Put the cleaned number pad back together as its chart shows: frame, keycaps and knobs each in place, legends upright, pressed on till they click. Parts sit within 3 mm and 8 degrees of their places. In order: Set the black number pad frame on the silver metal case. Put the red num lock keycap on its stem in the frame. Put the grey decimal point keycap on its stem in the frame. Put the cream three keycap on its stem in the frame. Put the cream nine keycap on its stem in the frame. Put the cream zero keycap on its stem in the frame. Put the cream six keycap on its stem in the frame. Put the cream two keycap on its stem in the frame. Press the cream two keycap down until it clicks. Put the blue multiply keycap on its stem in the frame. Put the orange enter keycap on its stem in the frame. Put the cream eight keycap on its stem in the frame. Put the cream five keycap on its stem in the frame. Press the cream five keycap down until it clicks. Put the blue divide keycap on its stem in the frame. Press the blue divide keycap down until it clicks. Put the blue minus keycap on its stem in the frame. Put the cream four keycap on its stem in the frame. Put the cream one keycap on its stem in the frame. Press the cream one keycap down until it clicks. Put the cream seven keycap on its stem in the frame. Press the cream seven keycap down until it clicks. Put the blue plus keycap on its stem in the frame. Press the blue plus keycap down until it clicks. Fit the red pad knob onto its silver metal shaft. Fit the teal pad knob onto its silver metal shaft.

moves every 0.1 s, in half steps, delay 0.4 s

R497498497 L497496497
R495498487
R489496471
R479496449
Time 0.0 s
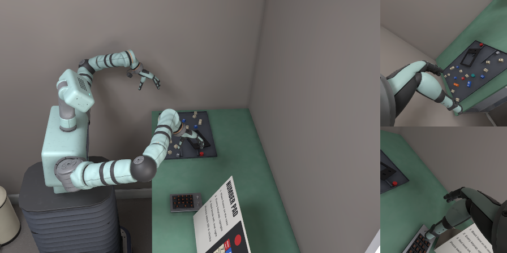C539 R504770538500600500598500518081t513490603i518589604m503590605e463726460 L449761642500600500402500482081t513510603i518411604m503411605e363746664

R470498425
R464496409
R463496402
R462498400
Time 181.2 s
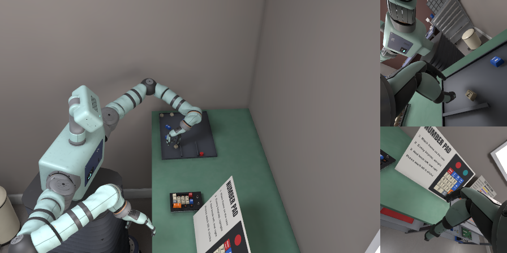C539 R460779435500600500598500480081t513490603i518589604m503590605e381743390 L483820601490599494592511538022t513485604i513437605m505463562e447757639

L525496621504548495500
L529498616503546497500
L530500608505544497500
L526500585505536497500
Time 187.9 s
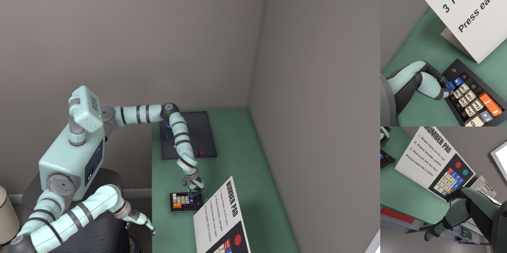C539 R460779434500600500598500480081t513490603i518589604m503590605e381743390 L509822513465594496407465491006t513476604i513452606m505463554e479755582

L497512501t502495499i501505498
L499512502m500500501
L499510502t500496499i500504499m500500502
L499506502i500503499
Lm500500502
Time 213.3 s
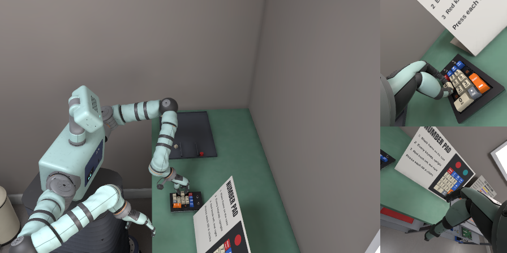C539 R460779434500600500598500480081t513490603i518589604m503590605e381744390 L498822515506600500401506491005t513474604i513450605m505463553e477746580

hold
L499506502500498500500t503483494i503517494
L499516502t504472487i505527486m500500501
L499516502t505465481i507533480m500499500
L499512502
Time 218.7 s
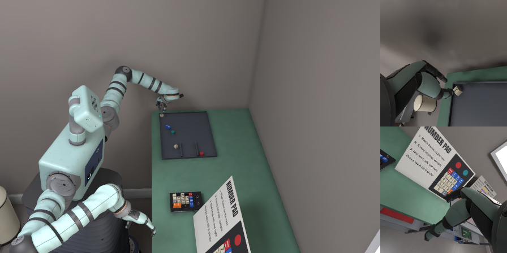C539 R460779435500600500598500480081t513490603i518589604m503590605e381745390 L461821675496600503574505432011t512477605i513444606m505463562e414746650

L499496497
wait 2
L499514497500496500500
L501528498502492501500
L501528498
L499524497501498498500
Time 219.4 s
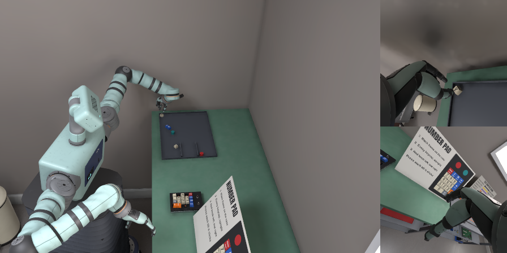C539 R460779435500600500598500480081t513490603i518589604m503590605e381745390 L462821674496600503574505432011t512477605i513444606m505463562e414746650

L498514499
L498506499
L499504497
L499502497
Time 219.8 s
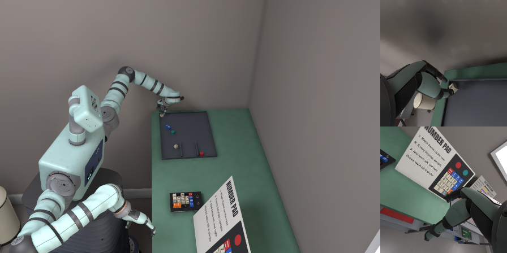C539 R460779435500600500598500480081t513490603i518589604m503590605e381745390 L462826674495600504576506435011t512477605i513444606m505463562e418747649

L501500498
L501500498
hold
hold
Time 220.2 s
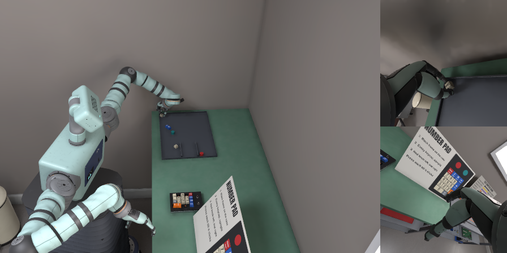C539 R460779435500600500598500480081t513490603i518589604m503590605e381744390 L462829674496600504576506436011t512477605i513444606m505463562e420747649

hold
Lt500493500i500506500
hold
L496496501t500493500i500506500
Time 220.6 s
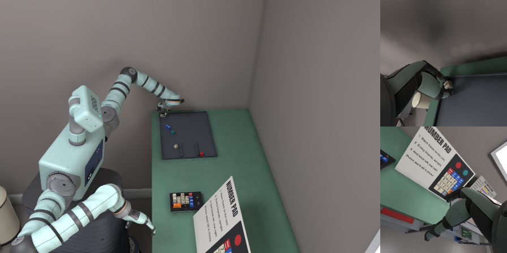C539 R460779435500600500598500480081t513490603i518589604m503590605e381745390 L462830674496600504576506435011t512477605i513444606m505463562e421747649

Lt500497499i500503499
L498498499t501493497i501507497m500500499
Lt501490496i502510496m500500497
L498496499
L498488499i501509498m500500497
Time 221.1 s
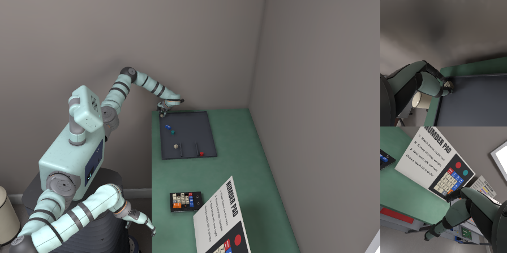C539 R460779435500600500598500480081t513490603i518589604m503590605e381744390 L462830674496600504576506435005t512473606i513448606m505463562e420747649

L498480499m500500497
L498476499
L497474495500498500500
L502480480501492503500t501491498m500500497
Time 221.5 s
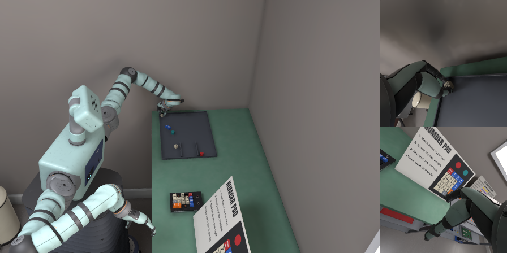C539 R460779435500600500598500480081t513490603i518589604m503590605e381745390 L462830674496600504576506435004t513473604i513449605m505463560e420747649

L510490459501484503500
L519496433503470505500
L526498408502460507500m500500498
L530498394502454507500
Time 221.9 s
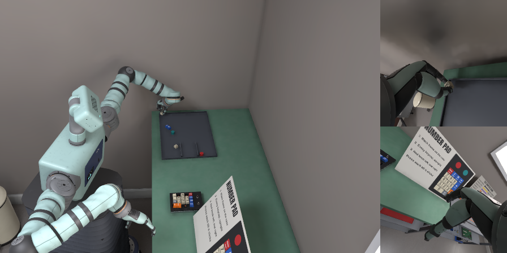C539 R460779435500600500598500480081t513490603i518589604m503590605e381744390 L462825673496600504577506437004t513472604i513448606m505463557e418747649

L528496389501450509500
L527496387501450509500m500499498
L527496385501450509500
L527496387499450510500e561512466
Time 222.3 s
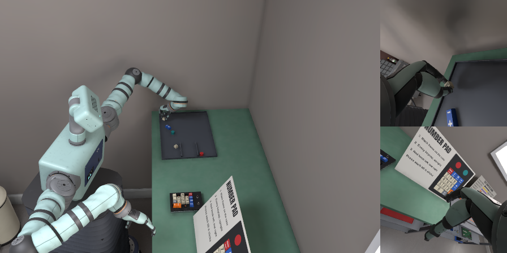C539 R460779435500600500598500480081t513490603i518589604m503590605e381745390 L467825657491599505590510457004t513472605i513449606m506463554e427747647

L527498387497450510500
L525498386498448508500
L522498388496448507500
L522496388494450506500
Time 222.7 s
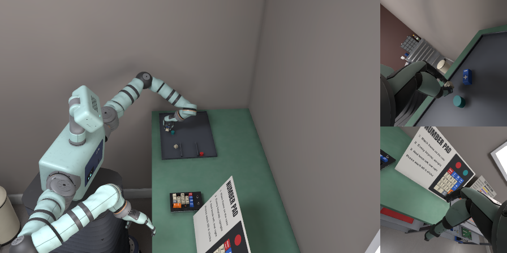C539 R460779435500600500598500480081t513490603i518589604m503590605e381744390 L473824632483598502598517494005t513472605i513449606m506462552e442749641

L522496388494448506500
L520498387494448506500
L520498389494448506500e519516485
L520496389492448506500
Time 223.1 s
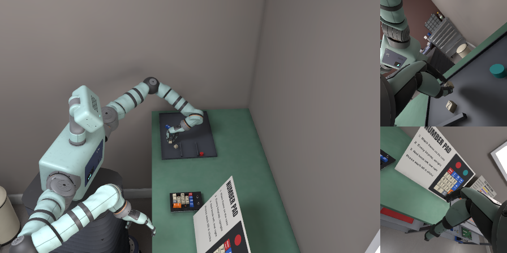C539 R460779435500600500598500480081t513490603i518589604m503590605e381744390 L479824606477597493592524531005t513472605i513449606m506462552e451753635

L516494386490448505500
L516488386491448503500
L516480388491448503500
L514480387489448503500
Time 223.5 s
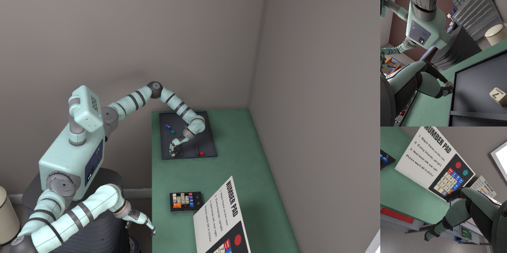C539 R460779435500600500598500480081t513490603i518589604m503590605e381744390 L484824581476595482573530562005t513472605i513449606m506462552e456757632

L512484386489448501500
L512490386489446501500
L511494388489448501500e522510475
L508496398490454499500
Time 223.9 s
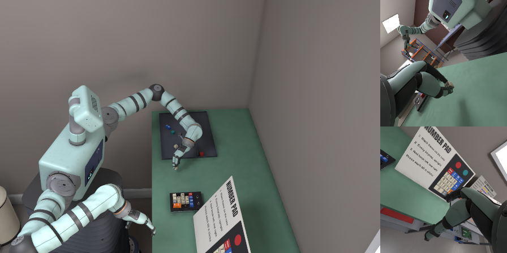C539 R460779435500600500598500480081t513490603i518589604m503590605e381744390 L488822555482593468544536582005t513472605i513449606m506462552e458760630

L506498412490458497500
L503500436492468498500
L502498461496480499500
L500498481
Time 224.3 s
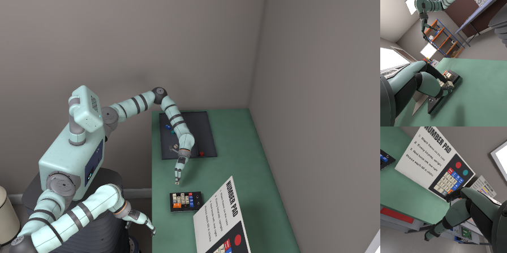C539 R460779435500600500598500480081t513490603i518589604m503590605e381744390 L491821530494591458510542590005t513472605i513449606m506462552e462762626

L499498496499496497500
hold
hold
hold
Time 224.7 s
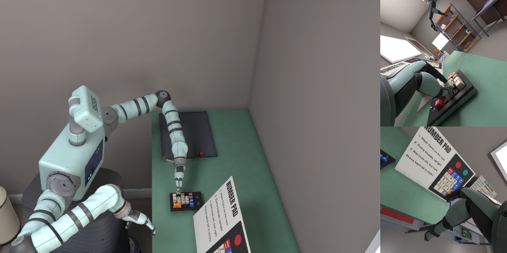C539 R460779434500600500598500480081t513490603i518589604m503590605e381744390 L493821517503589455492545589005t513472605i513449606m506462552e467763620

hold
L497506501500498500500t500493498i502508497m500500501
L497516501t499494498i501507498
L497516501500498500500t500495498i501506498m500501502
L499510502t500495499i500505499m500501503
